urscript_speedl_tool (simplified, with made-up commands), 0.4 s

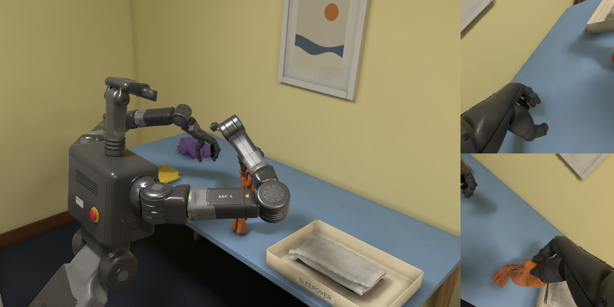R 82 683 1420, -1 100 0, 70 0 72, 1, tips 14 36 126, 22 52 126, 4 54 126, -13 47 121, -28 49 109. L -73 759 1694, 0 100 0, -95 0 -32, 44, tips 15 -17 124, 21 -76 125, 4 -76 125, -13 -76 122, -28 -79 110. Base. Camera 1721, 1 40 92, 100 -3 0

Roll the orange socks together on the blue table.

right: speedl(in_tool([0.059, 0.053, 0.034, -0.02, 0.00, -0.02]), a=5)
right: rq_move(255)
right: set_thumb([0.000, 0.000, 0.000])
right: set_index([0.000, 0.000, 0.000])
right: set_middle([0.000, 0.000, 0.000])
right: set_ring([0.000, 0.000, 0.000])
right: set_little([0.000, 0.000, 0.000])
left: speedl(in_tool([-0.001, 0.000, 0.000, 0.00, 0.00, 0.00]), a=5)
left: rq_move(138)
left: set_thumb([0.000, 0.000, 0.000])
left: set_index([0.000, 0.000, 0.000])
left: set_middle([0.000, 0.000, 0.000])
left: set_ring([0.000, 0.000, 0.000])
left: set_little([0.000, 0.000, 0.000])
set_base([0.000, 0.000, 0.000])
